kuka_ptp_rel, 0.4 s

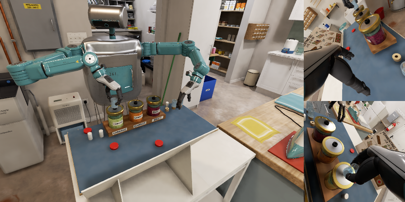R joints 88 53 -76 134 66 -73 48, 404 -128 1087, 0 0 -100, 82 57 0, 25, tips 16 26 124, 21 66 125, 4 66 125. L joints 107 56 -114 88 130 -53 -59, 502 261 1025, 0 -1 -100, -27 96 -1, 96, tips 15 13 123, 21 -106 124, 4 -107 125. Torso joints 354. Base. Camera 1086 -331 1480, -74 46 -49, 51 86 4

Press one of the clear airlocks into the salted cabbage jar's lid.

R: PTP_REL {A1 -1.21, A2 0.09, A3 -0.62, A4 0.14, A5 -1.62, A6 0.66, A7 0.19}
R: GRIP(10.6)
L: PTP_REL {A1 -0.03, A2 -0.14, A3 0.04, A4 -0.22, A5 0.08, A6 -0.09, A7 -0.05}
